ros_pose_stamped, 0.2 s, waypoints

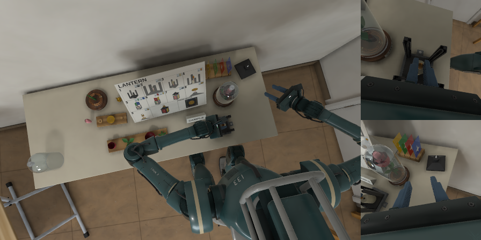R 453 -239 945, 63 43 -65, 56 -83 0, 44. L 332 -2 855, 4 -66 -75, -100 -5 -1, 12. Base. Camera 278 237 1922, 11 -2 -99, -17 -99 0
right_pose: {position: {x: 0.4531, y: -0.2395, z: 0.9446}, orientation: {x: -0.867, y: -0.268, z: -0.402, w: 0.123}}
right_gripper: {position: 0.0435}
left_pose: {position: {x: 0.3323, y: -0.0015, z: 0.8550}, orientation: {x: 0.676, y: -0.645, z: 0.262, w: 0.242}}
left_gripper: {position: 0.0123}
base: {forward: 0.0000, left: 0.0000, turn_left: 0.000}

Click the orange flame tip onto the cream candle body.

right_pose: {position: {x: 0.4532, y: -0.2395, z: 0.9446}, orientation: {x: -0.867, y: -0.268, z: -0.402, w: 0.123}}
left_pose: {position: {x: 0.3331, y: -0.0027, z: 0.8489}, orientation: {x: 0.672, y: -0.649, z: 0.264, w: 0.241}}
left_gripper: {position: 0.0001}
base: {forward: -0.0001, left: 0.0002, turn_left: 0.000}
